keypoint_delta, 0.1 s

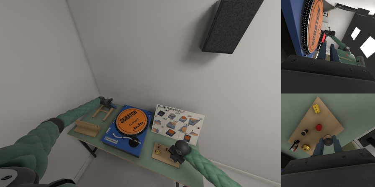R 255 855 247, -4 100 -1, 63 2 -77, 29. L -258 722 661, 87 5 -49, 4 -100 -2, 13. Base. Head 9 39. Camera 924, 0 63 78, 100 0 0

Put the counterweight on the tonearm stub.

R501489503487496492471500504 L500500500 B500500500 E499500
